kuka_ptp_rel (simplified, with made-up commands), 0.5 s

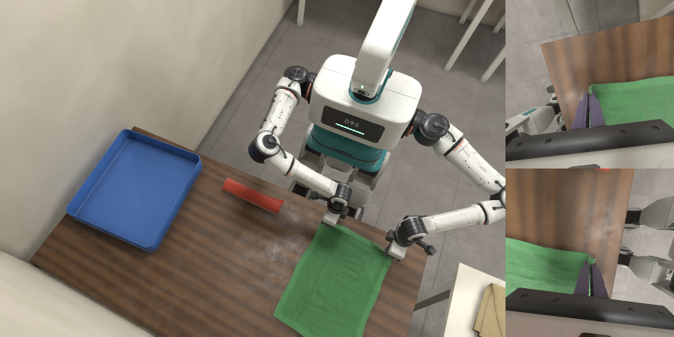R joints 95 -1 -113 97 -88 66 9, 348 61 16, 0 1 -100, -100 4 0, 5. L joints 71 69 -87 122 -103 81 -39, 363 298 28, 0 0 -100, 100 -4 0, 4. Torso joints 352. Base. Camera 917 47 1371, -42 -23 -87, -45 89 -2

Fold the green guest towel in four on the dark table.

R: PTP_REL {A1 4.76, A2 1.61, A3 3.53, A4 1.22, A5 2.25, A6 3.25, A7 -1.53}
R: GRIP(0.1)
L: PTP_REL {A1 4.08, A2 0.71, A3 3.78, A4 1.89, A5 3.13, A6 4.42, A7 1.16}
L: GRIP(5.8)
